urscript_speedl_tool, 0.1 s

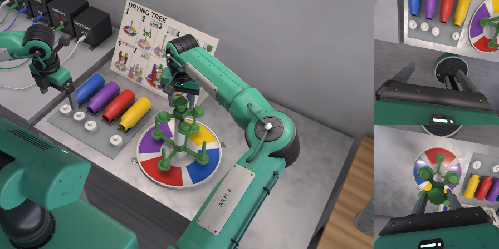R 15 874 782, 1 100 -1, -97 1 23, 51. L -352 858 781, 2 100 0, 86 -1 -52, 110. Base. Camera 1141, 3 78 63, 100 -4 0

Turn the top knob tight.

speedl(in_tool([0.000, -0.001, 0.000, -0.04, 0.01, -1.95]), a=5) # right
rq_move(136) # right
speedl(in_tool([0.000, 0.000, 0.000, 0.00, 0.00, 0.00]), a=5) # left
rq_move(0) # left
set_base([0.000, 0.000, 0.00])
